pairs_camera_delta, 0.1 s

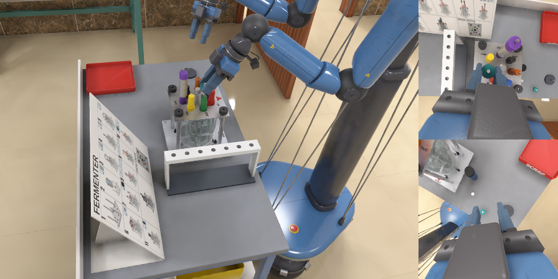R -42 -380 1384, -31 86 40, -80 -46 37, 40. L -9 -161 1109, -59 61 53, -13 -72 68, 29. Base. Camera 959, 7 -69 -72

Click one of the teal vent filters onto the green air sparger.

R: position x=+0 y=+0 z=+0 | L: position x=-1 y=+4 z=+5 grip=-29 | base forward=+0 left=+0 turn_left=+0.0
